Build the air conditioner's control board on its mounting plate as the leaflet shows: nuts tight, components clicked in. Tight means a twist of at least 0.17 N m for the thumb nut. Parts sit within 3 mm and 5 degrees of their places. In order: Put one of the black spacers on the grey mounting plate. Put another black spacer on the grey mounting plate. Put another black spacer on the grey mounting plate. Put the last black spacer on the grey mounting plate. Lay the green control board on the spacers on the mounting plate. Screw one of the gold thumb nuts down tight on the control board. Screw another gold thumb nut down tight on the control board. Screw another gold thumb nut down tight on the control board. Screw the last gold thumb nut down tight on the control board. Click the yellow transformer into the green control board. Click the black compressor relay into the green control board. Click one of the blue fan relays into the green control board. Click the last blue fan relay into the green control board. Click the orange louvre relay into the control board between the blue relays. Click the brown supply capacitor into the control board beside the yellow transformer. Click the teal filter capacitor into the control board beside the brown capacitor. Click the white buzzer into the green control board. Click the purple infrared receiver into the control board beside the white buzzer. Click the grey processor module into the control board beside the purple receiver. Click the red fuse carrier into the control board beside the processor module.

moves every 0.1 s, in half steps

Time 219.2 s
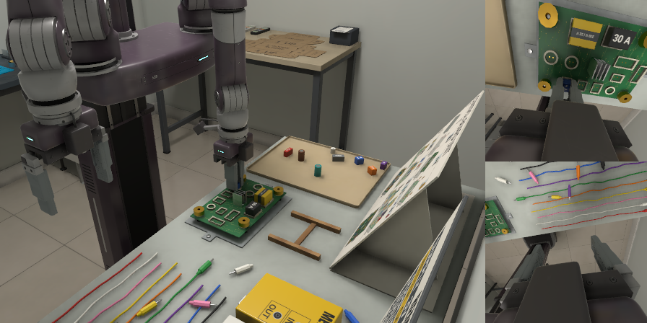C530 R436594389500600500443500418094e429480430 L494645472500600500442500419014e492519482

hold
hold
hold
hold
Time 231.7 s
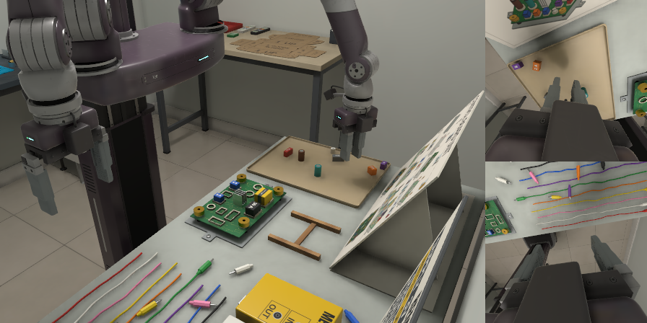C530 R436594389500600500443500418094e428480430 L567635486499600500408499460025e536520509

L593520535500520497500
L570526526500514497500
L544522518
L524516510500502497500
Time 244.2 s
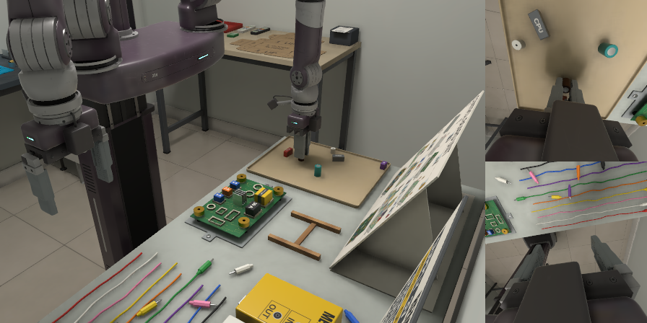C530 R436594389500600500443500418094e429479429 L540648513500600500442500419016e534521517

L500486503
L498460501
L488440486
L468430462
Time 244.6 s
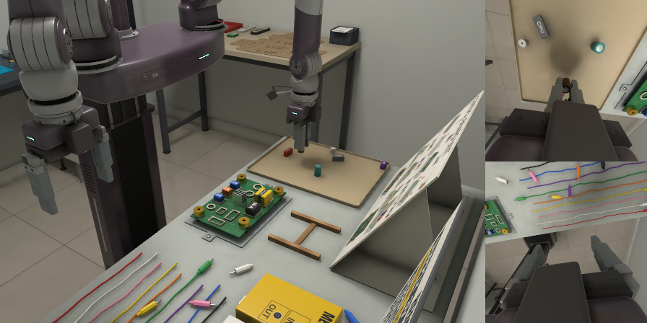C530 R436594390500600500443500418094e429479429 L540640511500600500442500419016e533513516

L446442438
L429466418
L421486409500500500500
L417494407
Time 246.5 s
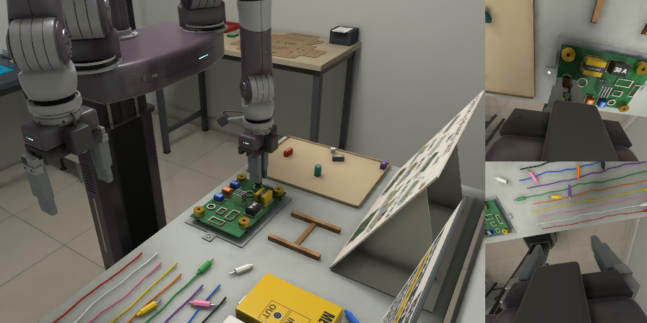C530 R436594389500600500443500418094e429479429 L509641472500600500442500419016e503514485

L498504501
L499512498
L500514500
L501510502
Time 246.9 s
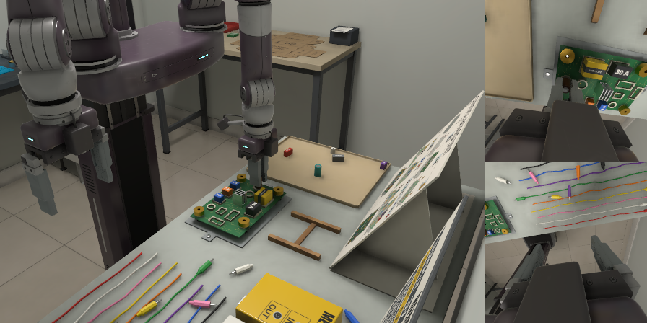C530 R436594389500600500443500418094e429479429 L509643472500600500442500419016e503517484

L500506503
hold
hold
L500510503
L500518503
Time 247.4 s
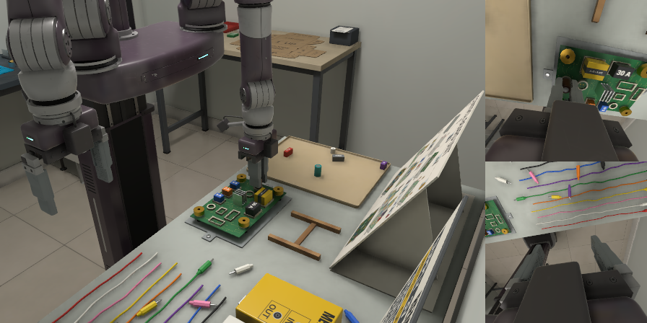C530 R436594389500600500443500418094e429479429 L509644472500600500442500419016e504518484

L500520503
hold
hold
L500508503
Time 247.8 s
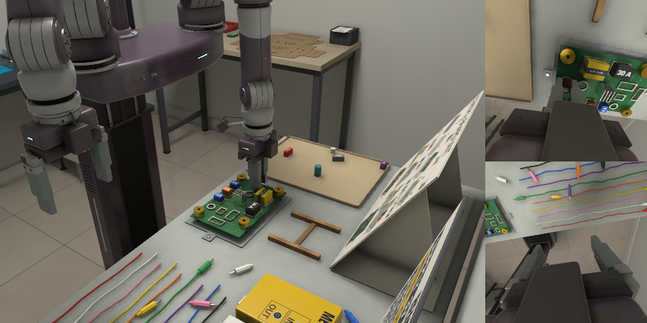C530 R435594390500600500443500418094e429479429 L509644472501600500442500419016e504518484

L500498503
L500496503
hold
hold
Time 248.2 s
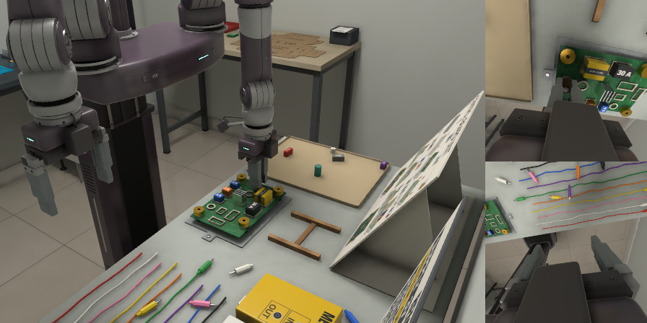C530 R436594389500600500443500418094e429479429 L509644472500600500442500419016e504518484

hold
L500498503
hold
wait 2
L500498503500500500512
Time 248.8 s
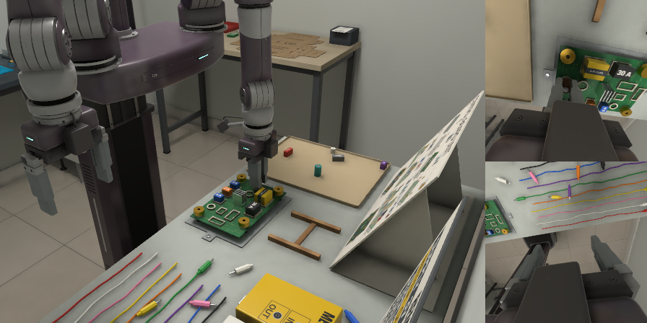C530 R436594389500600500443500418094e429479429 L509644472500600500442500419016e504518484

hold
hold
hold
L500498503
L500478503
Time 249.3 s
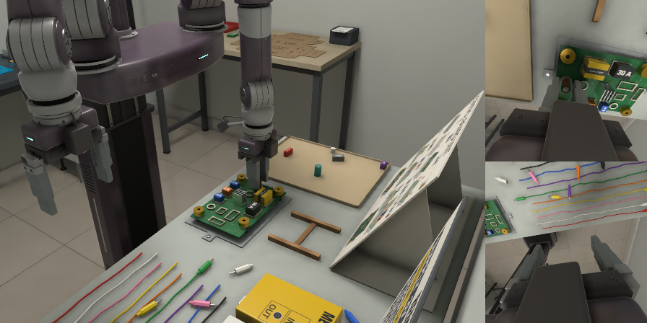C530 R436594389500600500443500418094e429479429 L509644472500600500442500419028e504518484

L505454504
L533448518
L566456534
L590476547
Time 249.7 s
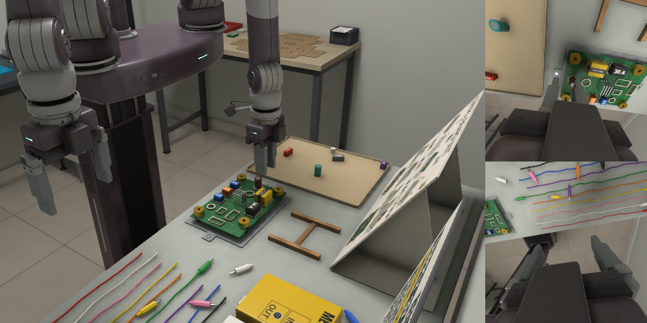C530 R435594389500600500443500418094e429479429 L515634475500600500442500419028e508509490

L601498553
L605512555
L604516554
L590522547
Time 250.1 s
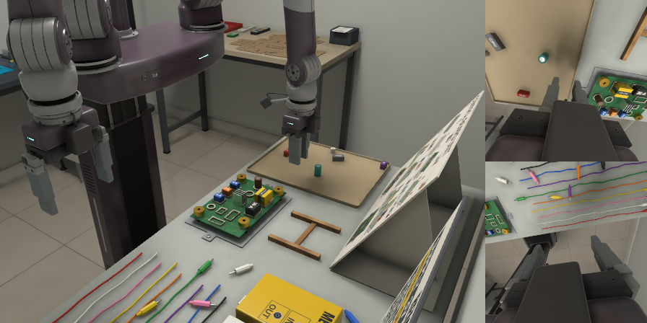C530 R436594389500600500443500418094e429479429 L534635485500600500442500419028e524511500

L568528537
L546526526
L529518516
L514510510
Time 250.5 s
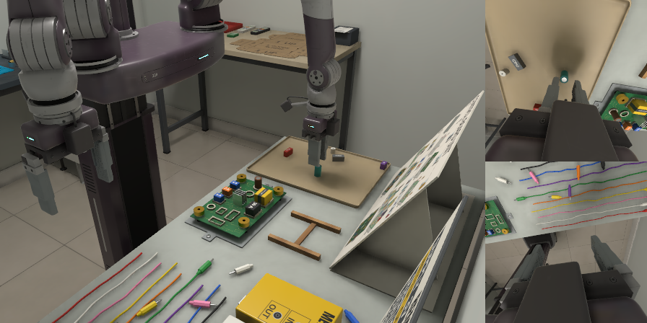C530 R436594389500600500443500418094e429479429 L548641491500600500442500419028e532516505

hold
hold
hold
hold
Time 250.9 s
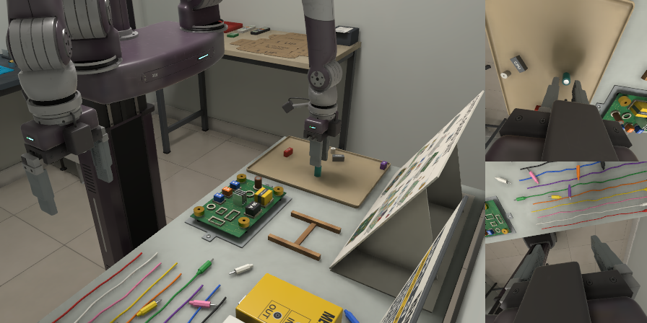C530 R436594389500600500443500418094e429479429 L549641492500600500442500419028e532517505

L498514501
L498528501500498500500
L498530501
L500524503
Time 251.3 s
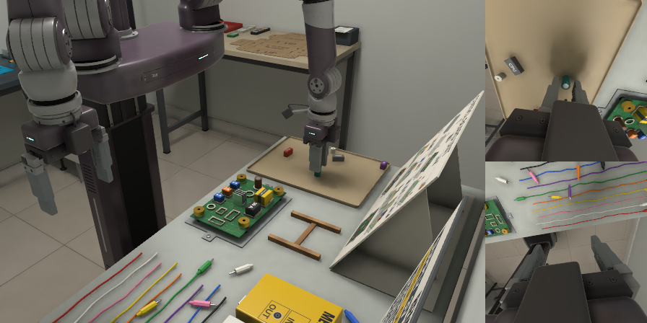C530 R436594389500600500443500418094e429479429 L548646492500600500443500418028e533521504

L500514503
hold
hold
L498498501500500500472
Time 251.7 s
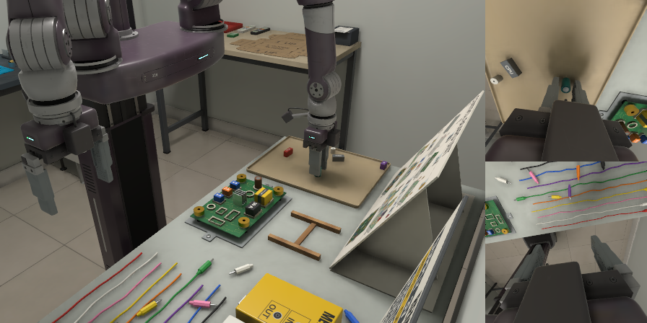C530 R436594389500600500443500418094e429479429 L548648492500600500443500418028e533523504

hold
hold
hold
L500494503
L500472503
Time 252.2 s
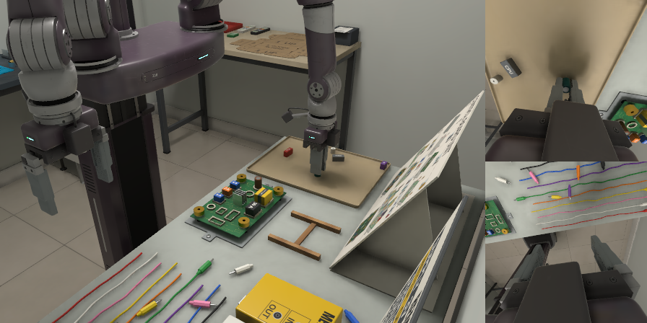C530 R436594389500600500443500418094e429479429 L548648491500600500443500418016e533523504

L494448499
L470434485
L440434467
L413454449
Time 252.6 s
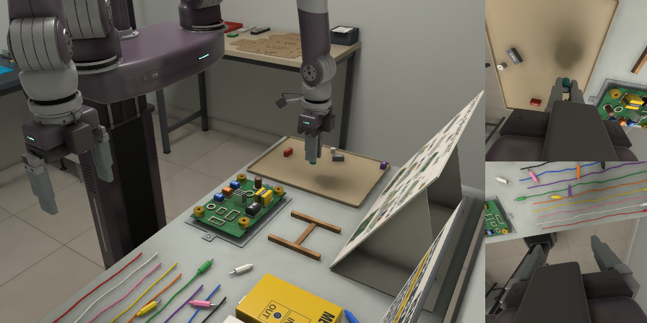C530 R436594390500600500443500418094e429479429 L542635488501600500443501418016e527511502

L397476441
L390488438
L389490437
L389494437498502504500
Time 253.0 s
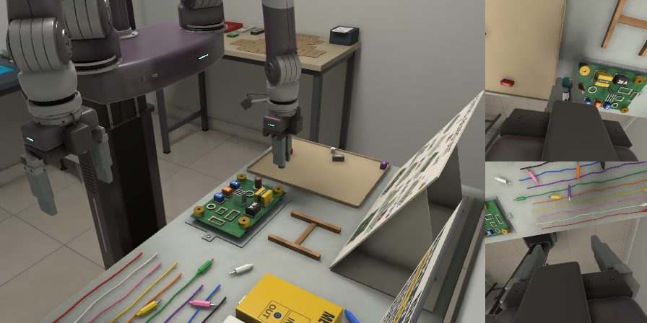C530 R436594389500600500443500418094e429479429 L520631475501600501443501418016e510507492

L393500443
L421524458
L455546475498500501500
L480546489
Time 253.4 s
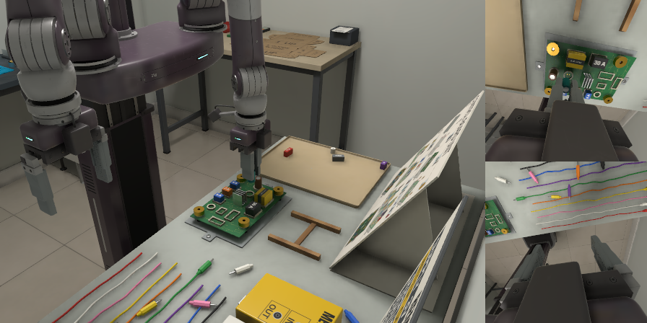C530 R435594389500600500443500418094e429479429 L504636465500600501442501419016e498511484

L494532499
L500516503
hold
L498500501
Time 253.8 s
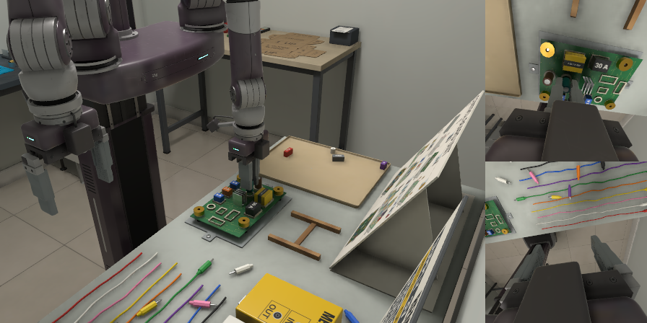C530 R436594389500600500443500418094e429479429 L503640465500600500442500419016e498515482

hold
hold
hold
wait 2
L500504503
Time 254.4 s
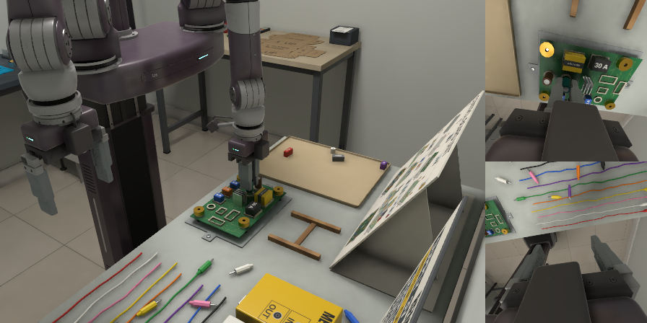C530 R436594389500600500443500418094e429479429 L503641465500600500442500419016e498516482

L500510503
L500514503
L500512503
L500506503
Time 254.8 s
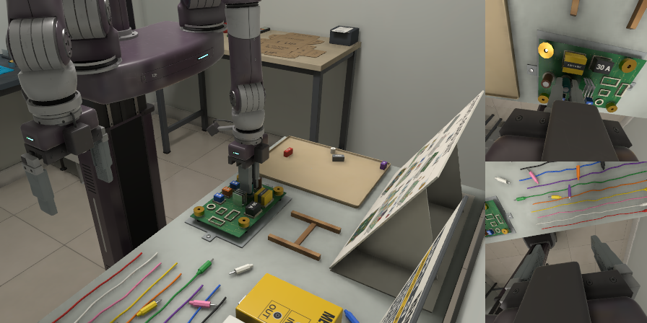C530 R436594389500600500443500418094e429479429 L503643465500600500442500419016e498518482

hold
hold
hold
L500510503
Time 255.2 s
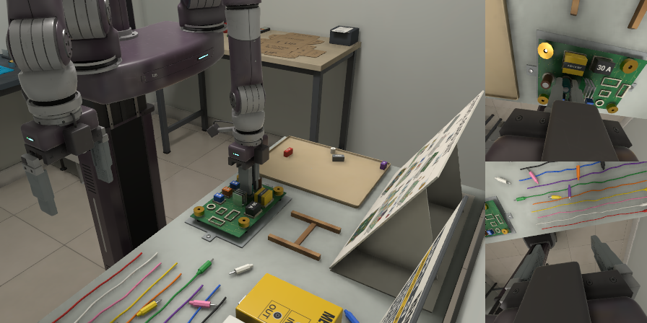C530 R436594389500600500443500418094e429479429 L503644465500600500442500419016e498518482

L500518503
L500520503
hold
hold
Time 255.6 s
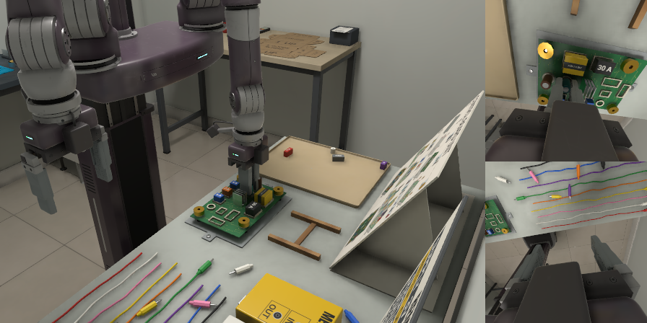C530 R435594390500600500443500418094e429479429 L503644465500600500442500419016e498519481

L500506503
L500498503
L500496503
hold
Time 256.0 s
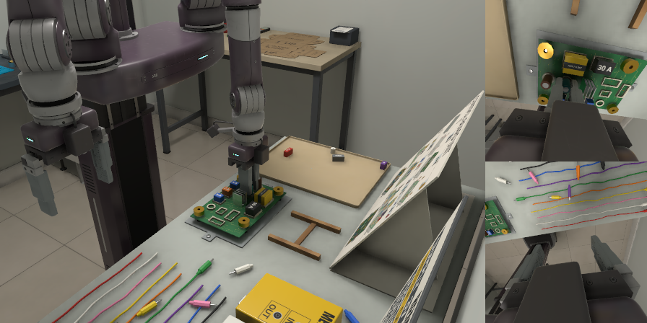C530 R436594389500600500443500418094e429479429 L503644465500600500442500419016e498519482

hold
hold
L500496503500500500510
L500496503500500500508
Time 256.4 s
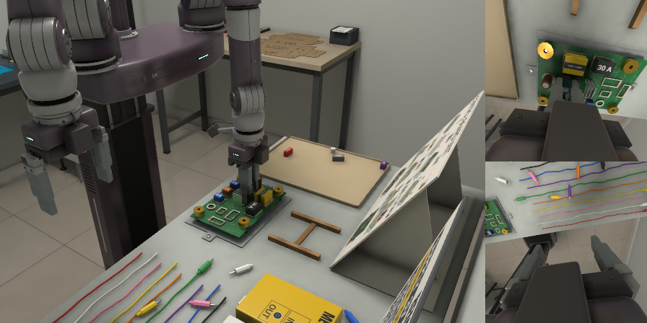C530 R436594389500600500443500418094e429479429 L503644465500600500442500419021e498519482

hold
hold
L500494503
L502474503
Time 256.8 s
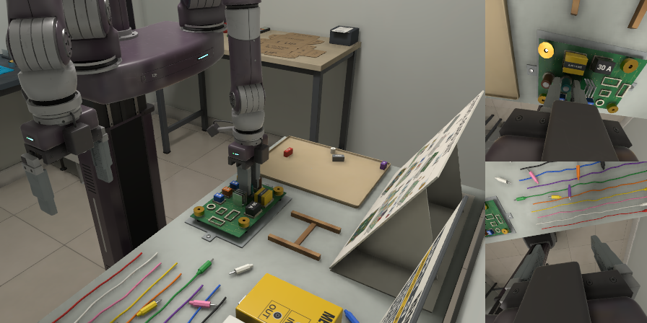C530 R436594389500600500443500418094e429479429 L503643465500600500442500419024e498518482

L507452510
L530448532
L558456557
L578476575
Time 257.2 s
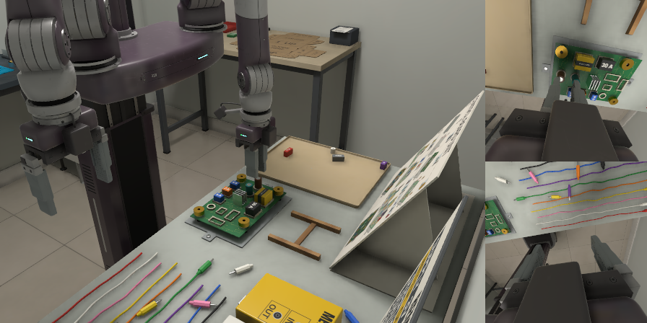C530 R436594389500600500443500418094e429479429 L507634469500600500442500419024e503508488

L585496582
L589506584
L589506584
L587506585
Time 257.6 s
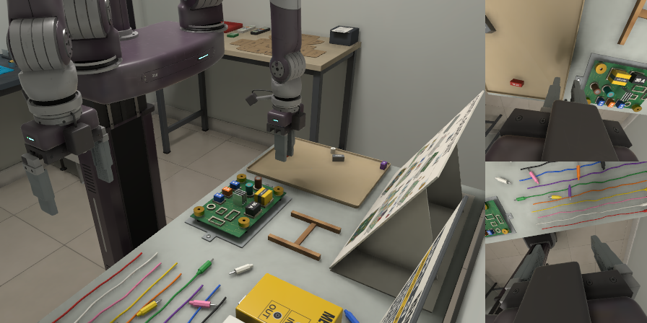C530 R436594389500600500443500418094e429479429 L528633488499600500442499419024e519508499

L587506585
L587506588
L587506588
L587510585
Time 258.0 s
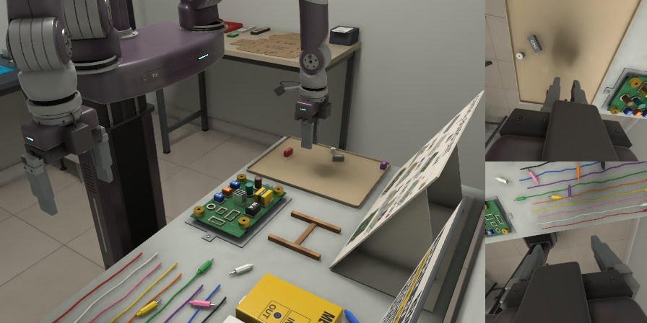C530 R436594389500600500443500418094e429479429 L546635505499600499442499419024e533509514

L585512582
L571520570
L554526555
L535524536
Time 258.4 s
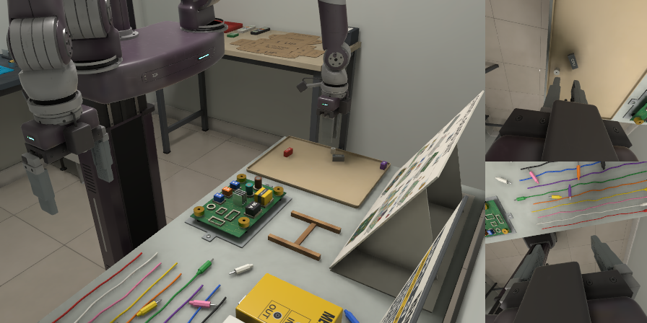C530 R436594390500600500443500418094e429479429 L561639519499600499442499419024e542515527

L521518522
L508508511
hold
hold
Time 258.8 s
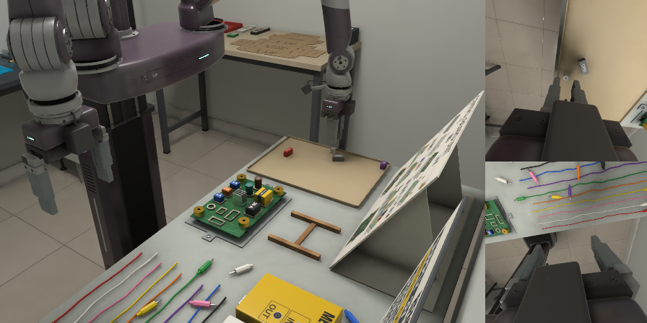C530 R436594390500600500443500418094e429479429 L564641522499600500442499419024e544517529

hold
hold
L500518500
L500536500
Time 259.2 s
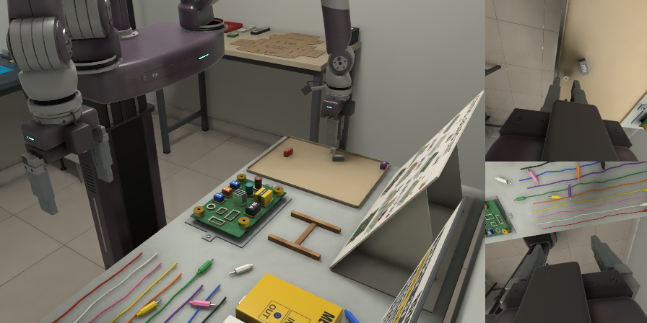C530 R436594390500600500443500418094e429479429 L564641522500600500442500419024e544519529

L500538503
L500528503
L498514501
L498504501
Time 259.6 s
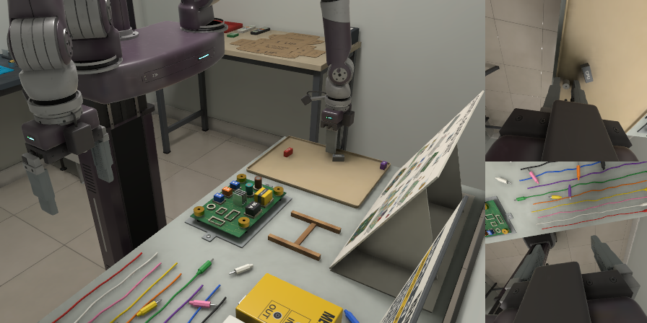C530 R436594390500600500443500418094e429479429 L564649522499600500442499419024e546525528

hold
hold
L498498501500498500476
hold
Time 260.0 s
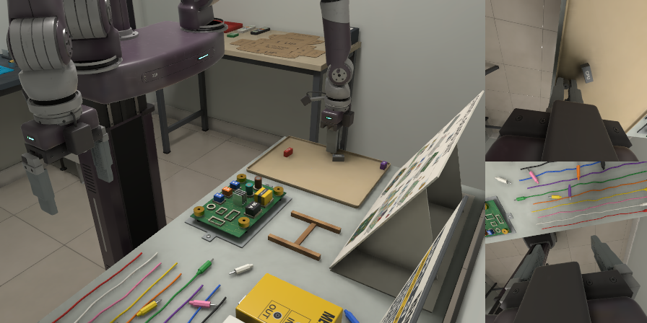C530 R436594390500600500443500418094e429479429 L564649522500600500443500418013e546525528

hold
hold
L500494500
L500472500
L493448497500502500500
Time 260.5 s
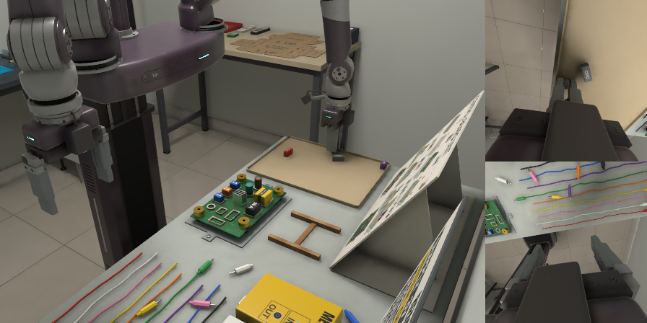C530 R436594390500600500443500418094e429479429 L564647522500600500443500418013e545523528

Re500502500 L471434479500512500500e481434479
L443436454500522500500
L419458435500534500500
L404482423500542500500
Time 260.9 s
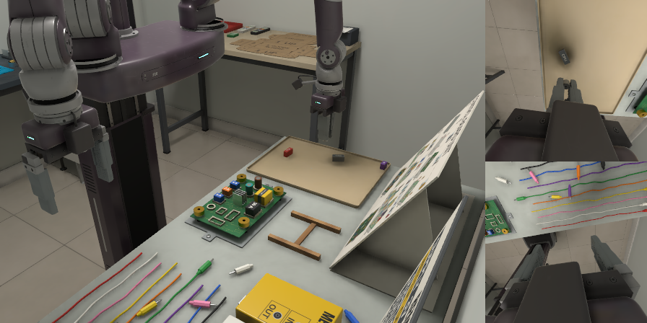C530 R436594390500600500443500418094e429479429 L554635513501600500431500428013e538510521

L399492417501546502500
L399494417500548503500
L399496420498548501500
L397496421498546501500
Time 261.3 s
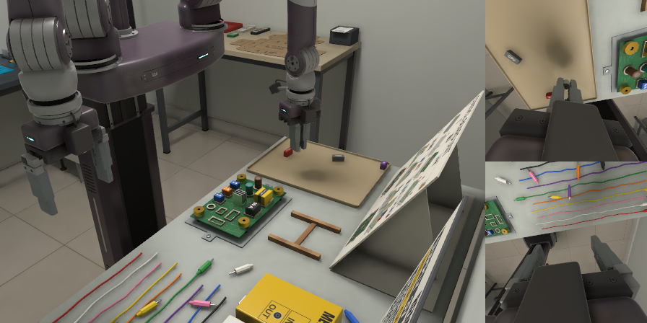C530 R436594389500600500443500418094e429479429 L533634496500600500411500455013e525507504

L399494420500546500500
L398494418500546500500
L398494418500548500500
L399494420498548501500
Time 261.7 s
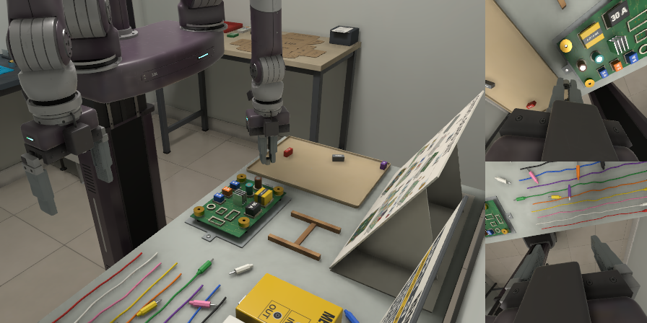C530 R436594389500600500443500418094e429479429 L512633478501600500401501488013e506507491

L399496420498546501500
L397496421500546503500
L396496419500548503500
L401504423498544501500
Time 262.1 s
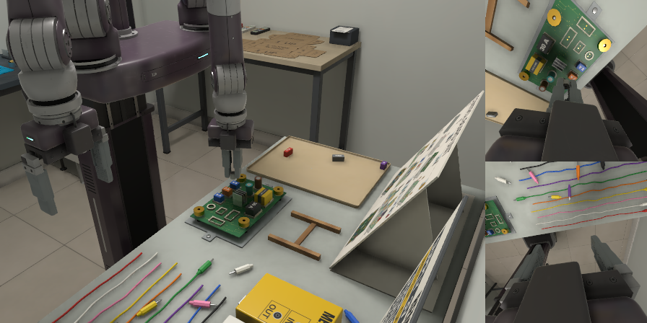C530 R436594389500600500443500418094e429479429 L494632463501600501402500517013e487508482

L428526443498528501500
L458548468498514501500
L484546487
L495534496
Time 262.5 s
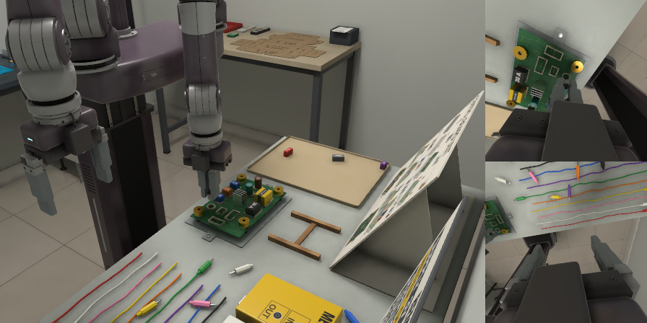C530 R436594389500600500443500418094e429479429 L481640453501600500406500535013e480517478

L498516501
hold
hold
hold
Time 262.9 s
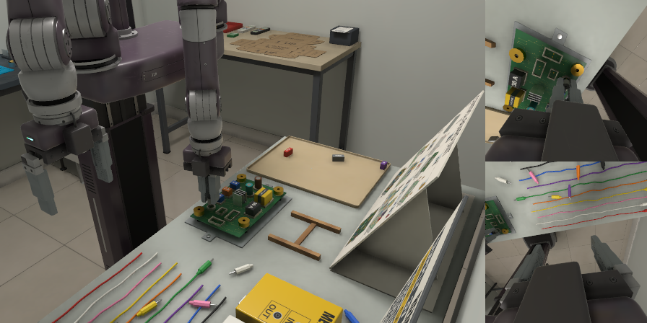C530 R436594389500600500443500418094e429479429 L481642453500600500406500535013e479519477

L500500503
hold
hold
hold
L500504503
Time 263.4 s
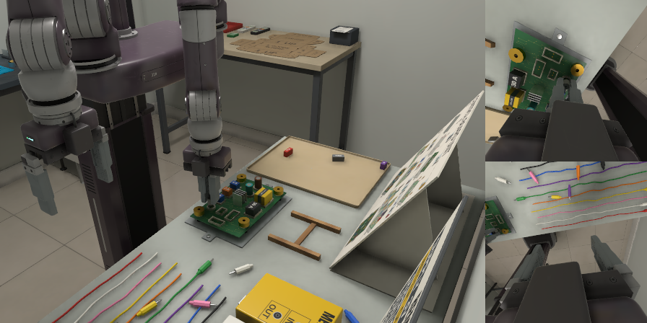C530 R436594389500600500443500418094e429479429 L481642453500600500406500535013e479519477

L501512504
L501516504
L501512502
L500506503
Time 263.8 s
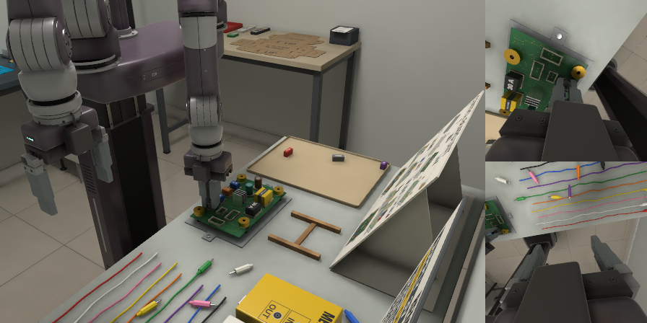C530 R436594389500600500443500418094e429479429 L481645453500600500406500535013e480522476

hold
hold
L500510503
L500518503
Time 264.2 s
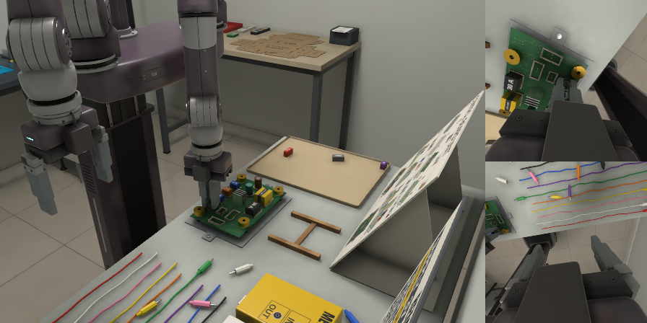C530 R436594389500600500443500418094e429479429 L481645453500600500406500535013e480522476

L500518503
hold
hold
L500506503
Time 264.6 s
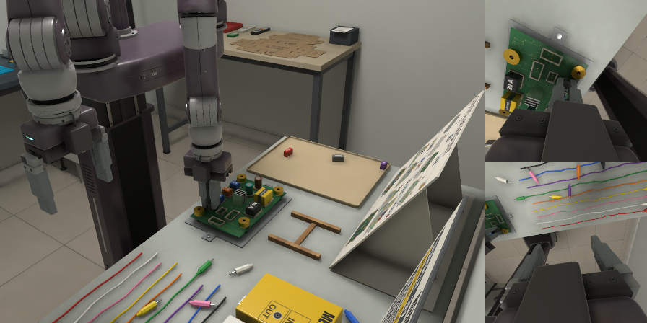C530 R436594390500600500443500418094e429480429 L481645453501600500406501535013e480522476

L500498503
L500496503
hold
hold
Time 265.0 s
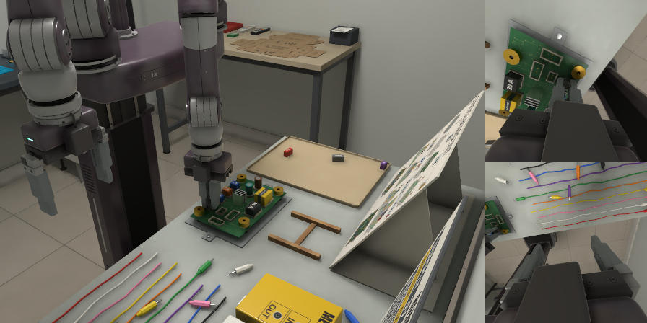C530 R436594389500600500443500418094e429479429 L481645453500600500406500535013e480522476

hold
L500496503500500500511
hold
hold
